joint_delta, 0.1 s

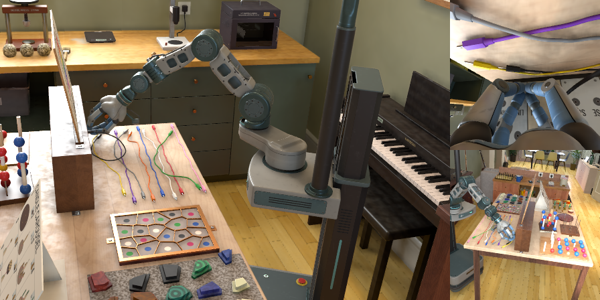R joints 39 -38 38 94 -12 6 -57, 787 -55 48, 67 19 -72, 30 82 49, 6, tips 0 -12 157, 13 0 157, 0 13 157, -12 0 158. Torso joints 553. Base. Camera 37 1670 925, 12 -88 -45, -98 -17 7

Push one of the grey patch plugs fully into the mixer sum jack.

R493502523498507477502494t500502499i497500499m500497499r503500498 B500500500
